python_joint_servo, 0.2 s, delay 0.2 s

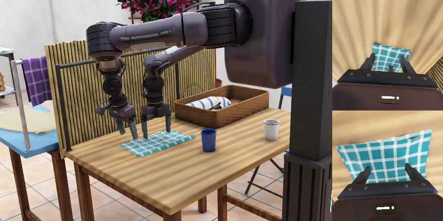R joints 80 -14 -120 41 -64 14 -21, 537 57 39, 0 0 -100, -15 -99 0, 100. L joints 84 44 -108 83 -59 9 40, 524 209 83, 0 -24 -97, 100 0 0, 70. Torso joints 795. Camera -588 998 583, 72 -63 -29, -67 -74 -5
right.servo_j([1.402, -0.248, -2.093, 0.713, -1.123, 0.240, -0.359])
right.gripper.move(0.100)
left.servo_j([1.474, 0.774, -1.877, 1.451, -1.036, 0.161, 0.691])
left.gripper.move(0.070)
torso.move(0.795)

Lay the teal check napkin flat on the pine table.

right.servo_j([1.359, -0.286, -2.142, 0.649, -1.083, 0.262, -0.430])
